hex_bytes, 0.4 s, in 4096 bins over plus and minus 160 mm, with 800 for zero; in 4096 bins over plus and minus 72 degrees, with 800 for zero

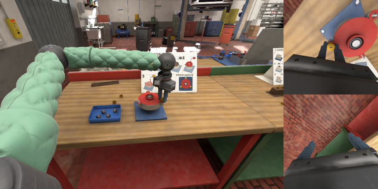R 786 281 140, 0 100 0, -86 0 51, 110. L 112 396 577, 0 100 0, -70 0 71, 23. Head 31 32. Camera 504, 0 54 84, 100 1 0

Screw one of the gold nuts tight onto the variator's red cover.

8057FD7FE8008008000007FE7FA8018008019C1A6D800800
